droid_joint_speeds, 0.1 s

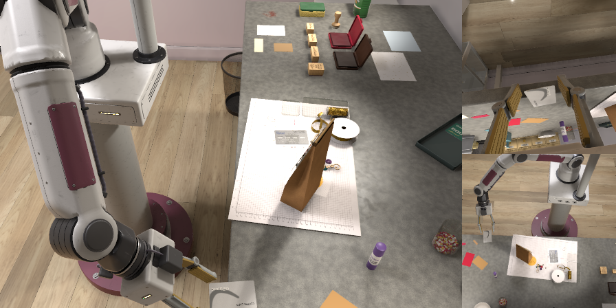R joints -26 61 79 54 45 64, 533 425 756, -12 57 -81, -98 -20 1, 68. Camera 840 508 1444, -70 -9 -71, -12 99 0

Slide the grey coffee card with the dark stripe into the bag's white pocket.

[0.00, 0.00, 0.00, 0.00, 0.00, 0.00, 0.53]
